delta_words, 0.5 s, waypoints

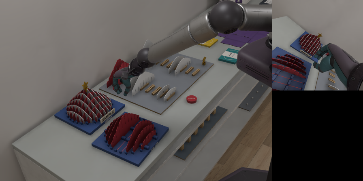R -117 814 1162, -7 100 5, -80 -8 59, 16, tips 15 31 124, 23 62 125, 6 63 126, -10 40 66, -21 39 60. Base. Camera 997, -4 57 82, 100 7 0

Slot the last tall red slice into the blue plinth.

R left 7 down 16 away 209 tipaway 2 tipleft 3 open 1t500499500i500501500m500500500l500500500 B500500500
